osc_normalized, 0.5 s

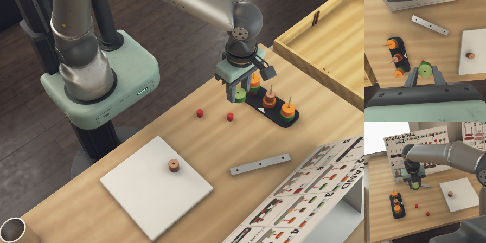R 465 204 982, 0 0 -100, 0 -100 0, 37. Camera 905 -278 1781, -48 33 -81, 65 76 -7

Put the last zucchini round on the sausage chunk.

[0.025, 0.661, 0.041, 0.000, 0.000, 0.000, 0.38]
